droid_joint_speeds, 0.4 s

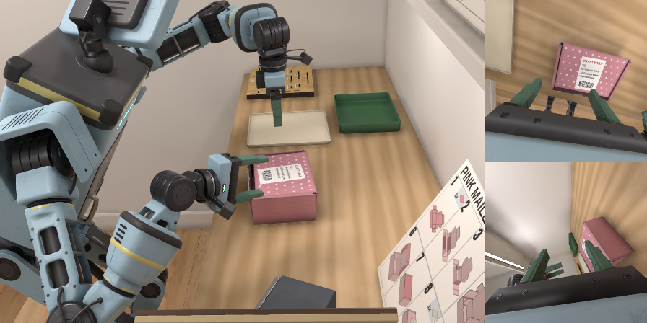R joints 44 40 -8 141 -132 56 -80, 497 -175 181, 76 60 -24, -19 -14 -97, 70. L joints 141 23 -95 88 107 -94 69, 532 94 208, 0 1 -100, 8 -100 -1, 90. Torso joints 351. Base. Camera 576 -1160 764, -10 87 -48, 99 7 -8

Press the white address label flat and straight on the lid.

[-0.01, 0.00, 0.00, 0.00, 0.00, 0.00, 0.00, 0.37, -0.12, -0.22, -0.05, -0.11, -0.08, 0.13, 0.18, 0.47, 0.002, 0.000, 0.000, 0.000]
